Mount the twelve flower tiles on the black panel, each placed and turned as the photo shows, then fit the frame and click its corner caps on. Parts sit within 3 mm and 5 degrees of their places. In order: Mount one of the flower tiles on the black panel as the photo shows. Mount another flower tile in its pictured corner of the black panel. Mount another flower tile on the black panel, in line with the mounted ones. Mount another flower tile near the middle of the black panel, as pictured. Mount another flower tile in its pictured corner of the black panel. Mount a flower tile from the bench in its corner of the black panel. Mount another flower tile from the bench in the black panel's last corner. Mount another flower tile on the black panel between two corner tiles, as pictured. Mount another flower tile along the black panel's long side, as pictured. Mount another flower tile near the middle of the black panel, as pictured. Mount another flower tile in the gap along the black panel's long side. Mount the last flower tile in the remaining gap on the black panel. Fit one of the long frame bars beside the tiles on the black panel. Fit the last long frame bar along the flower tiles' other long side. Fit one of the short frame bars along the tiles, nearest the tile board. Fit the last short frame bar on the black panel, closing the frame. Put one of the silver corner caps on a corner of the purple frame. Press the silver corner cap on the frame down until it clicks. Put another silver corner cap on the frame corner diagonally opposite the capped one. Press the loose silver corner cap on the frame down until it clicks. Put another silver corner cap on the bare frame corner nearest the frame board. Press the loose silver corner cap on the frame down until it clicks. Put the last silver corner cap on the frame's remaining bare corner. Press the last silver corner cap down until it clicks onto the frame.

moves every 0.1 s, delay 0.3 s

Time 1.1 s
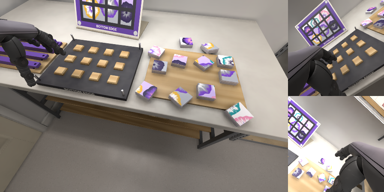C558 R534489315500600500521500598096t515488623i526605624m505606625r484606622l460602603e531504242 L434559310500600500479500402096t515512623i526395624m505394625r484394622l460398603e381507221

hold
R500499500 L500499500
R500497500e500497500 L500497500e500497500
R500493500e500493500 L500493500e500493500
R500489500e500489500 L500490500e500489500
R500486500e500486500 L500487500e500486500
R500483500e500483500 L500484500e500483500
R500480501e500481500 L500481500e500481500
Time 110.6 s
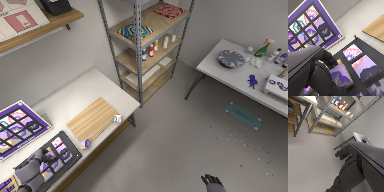C558 R586693228516599497503503600096t515488623i526605624m505606625r484606622l460602603e561628129 L348722270501600500575499434050t515487624i523422625m505422625r488457556l472460551e379621193

hold
hold
L500501500
L501503501
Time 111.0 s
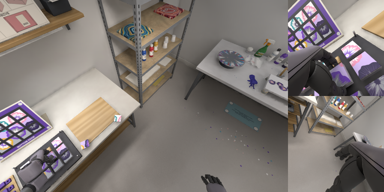C558 R586693228516599497503503600096t515488623i526605624m505606625r484606622l460602603e561628129 L348724270501600500575500434050t515487624i523422625m505422625r488457556l472460551e382624193

L501504501501500499500
L501505500
L500505500
L501505500
L500505500
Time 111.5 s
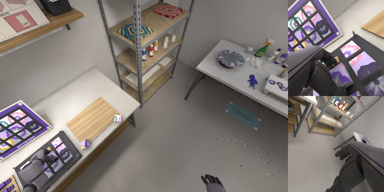C558 R586693228516599497503503600096t515488623i526605624m505606625r484606622l460602603e561628129 L348726270501600501575499434050t515487624i523422625m505422625r488457556l472460551e383625193

L500506499
L500505500t500492499i500504499m500503499
Lt501500500i500501500m500501500
Lt500501500i500499500m500499500
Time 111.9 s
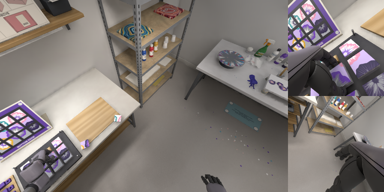C558 R586693228516599497503503600096t515488623i526605624m505606625r484606622l460602603e561628129 L348728270501600501575500434050t515487624i523422625m505422625r488457556l472460551e385628194

L500500500
Lt500501500i500499500m500499500
Li500499500m500499500
Lt500502500i500498500m500498500
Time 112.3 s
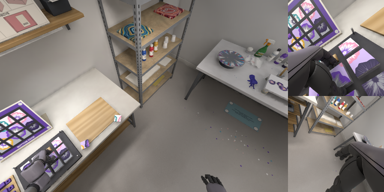C558 R586693228516599497503503600096t515488623i526605624m505606625r484606622l460602603e561628129 L348729270501600501575500434053t515488624i523420625m505420625r488457556l472460551e385628194

Lt500503500i500499500m500499500
hold
hold
L501501499t500504500
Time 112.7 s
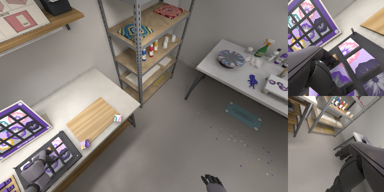C558 R586693228516599497503503600096t515488623i526605624m505606625r484606622l460602603e561628129 L348729270501600501575499434054t515488624i524419625m505419625r488457556l472460551e385628194

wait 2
L501494499t500505500
L501486500t500506500i500499500m500499500
L504477503t500510500i500495500m500495500r500501503l500501502
L510473507500502501500r500501505l501502505
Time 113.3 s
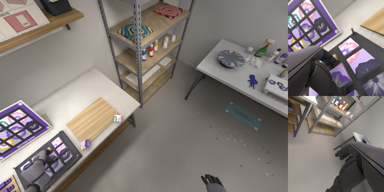C558 R586693228516599497503503600096t515488623i526605624m505606625r484606622l460602603e561628129 L348728270501600501575499434055t515488624i524419625m505419625r488457556l472460551e385627194

L523478516499506501500t500501500r500501506l501503506
L536488524499509502500t500497500r500501506l500502505
L548495533500511502500t500496500r500501505l500500504
L555499538500513503500r500501504
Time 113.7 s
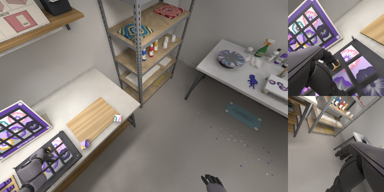C558 R586693228516599497503503600096t515488623i526605624m505606625r484606622l460602603e561628129 L353718273500600500572500431068t515497624i524414625m505414625r488458560l473462555e379620192

L556500539500513503500
L557500539500513503500l500500501
L556500538501513502500
L557500539501514502500
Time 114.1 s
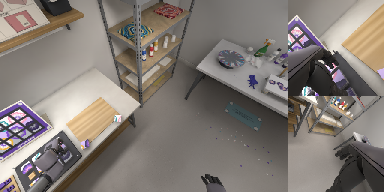C558 R586693228516599497503503600096t515488623i526605624m505606625r484606622l460602603e561628129 L375717289496600500559503419065t515494624i524414625m505414625r489460566l473462559e390633195

L556500538501514503500
L556500539501514503500
L557501539501513502500
L555500538501513502500
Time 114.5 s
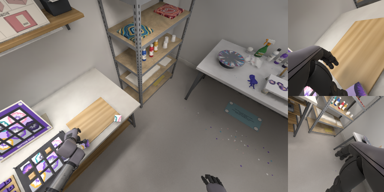C558 R586693228516599497503503600096t515488623i526605624m505606625r484606622l460602603e561628129 L398717305492600503542506409065t515494624i524414625m505414625r489460566l473462559e410647203

L556500538501513503500
L555500537501513503500
L555500538502513502500
L554500537502513502500
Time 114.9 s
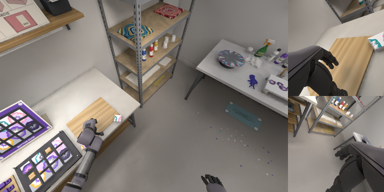C558 R586693228516599497503503600096t515488623i526605624m505606625r484606622l460602603e561628129 L422717322489599505523508403065t515494624i524414625m505414625r489460566l473462559e431654216

L549500533502512501500
L539501527501510501500
L524506517501506501500
L514511509501503500500
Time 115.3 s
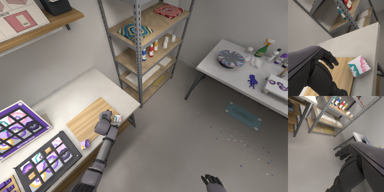C558 R586693228516599497503503600096t515488623i526605624m505606625r484606622l460602603e561628129 L445717337487599510504511401065t515494624i524414625m505414625r489460566l473462559e447653230

L505512502
L501510501
hold
L500502500
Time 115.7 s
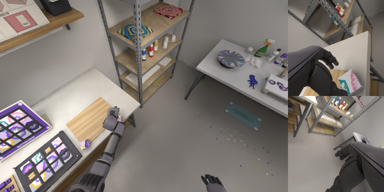C558 R586693228516599497503503600096t515488623i526605624m505606625r484606622l460602603e561628129 L452721342487598511498511401065t515494624i524414625m505414625r489460566l473462559e452652236

hold
hold
L500510498
L500520497500501500500
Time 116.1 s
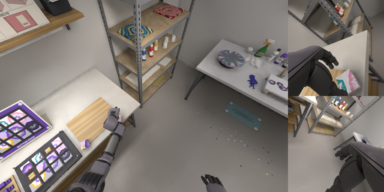C558 R586693228516599497503503600096t515488623i526605624m505606625r484606622l460602603e561628129 L452722342487598512498512401065t515494624i524414625m505414625r489460566l473462559e452652237

L499521499
L498516501500500500500t500498500i500502500m500502500
L498512502t500495500i500505500m500505500
L499509501t500492500
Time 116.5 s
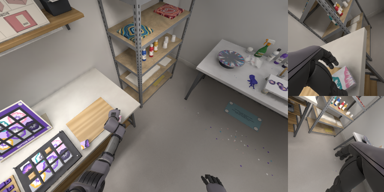C558 R586693228516599497503503600096t515488623i526605624m505606625r484606622l460602603e561628129 L452729342487599512497511401065t515494624i524414625m505414625r489460566l473462559e451651239

Lt500495500i500505500m500505500
L500501500t500496500i500505500m500505500
L500500500t500501500i500501500m500501500
Lt501487499i500505500m500505499r500500499l500500499
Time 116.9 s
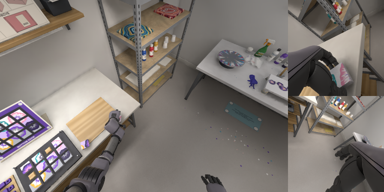C558 R586693228516599497503503600096t515488623i526605624m505606625r484606622l460602603e561628129 L452732342487599511498511401054t515488624i524419625m505418625r489460566l473462559e451650242

Lt502474495i499511498m500510497r500500497l500500497
Lt503465492i499516498m500515496
Lt502470493i499515498m500514496r500500497
Lt502472494i499516498m500515497r500500497l500500498
Lt502475495i499514498m500514497l500500498
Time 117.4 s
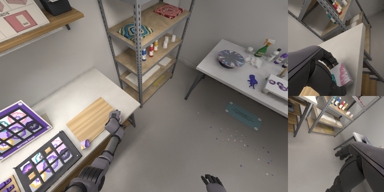C558 R586693228516599497503503600096t515488623i526605624m505606625r484606622l460602603e561628129 L452732342487599512498511401050t515485624i523420625m505420625r489460564l473462557e451650242

L499500501t502479496i499512498m500511498r500500497l500500498
Lt502482497i499510499m500509498r500499497l500499498
Lt502484498i499508499m500508499l500499498
Lt502486498i499507499m500507499r500499497l500499498
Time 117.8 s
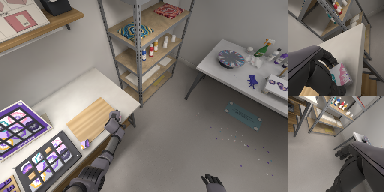C558 R586693228516599497503503600096t515488623i526605624m505606625r484606622l460602603e561628129 L452732342487599512498511401049t514485624i523421625m505421625r489460561l473462555e451650242

Lt501487498r500499498l500499498
L500496500
L500489500t501485498r500499499l500499499
L499480499t502483498i499508499m500508498l500499499
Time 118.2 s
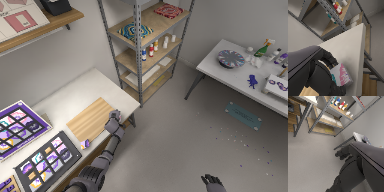C558 R586693228516599497503503600096t515488623i526605624m505606625r484606622l460602603e561628129 L451732342487598512498511401050t515486624i523421625m505421625r488458557l473461553e451650242

L496471497500499500500t502482497
L486470492499497500500i499509499
L472475486499494499500
L458484480499491499500
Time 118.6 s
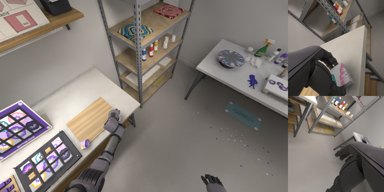C558 R586693228516599497503503600096t515488623i526605624m505606625r484606622l460602603e561628129 L451726342487599512498512401050t515486624i523421625m505421625r488457556l472460551e451652237

L449494474498489499500
L444499471498488498500
L442500470499488498500
L442500471499488498500
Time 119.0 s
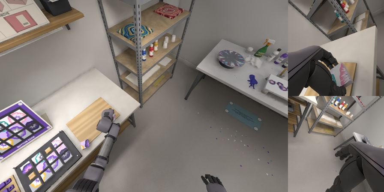C558 R586693228516599497503503600096t515488623i526605624m505606625r484606622l460602603e562628129 L438717335488599509508510401050t515486624i523421625m505421625r488457556l472460551e440654227

L442500471499488498500t501483498
L443500471499488498500
L443500471499488498500
L442500470499488498500
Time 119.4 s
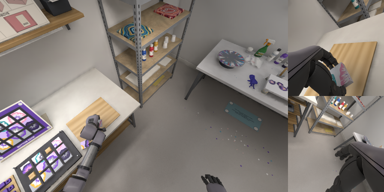C558 R586693228516599497503503600096t515488623i526605624m505606625r484606622l460602603e562628129 L413717323490599505526508404050t515486624i523421625m505421625r488457556l472460551e421652216

L441500470499487498500
L443500470499488498500
L443500471499488498500
L441500470499488498500
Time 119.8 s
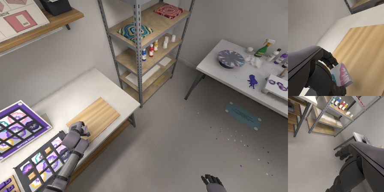C558 R586693228515599497503503600096t515488623i526605624m505606625r484606622l460602603e562628129 L389717310493600502543505410050t515486624i523421625m505421625r488457556l472460551e402644208

L443500471500488498500
L442500470500487498500
L442500470500487498500
L447501473500489499500
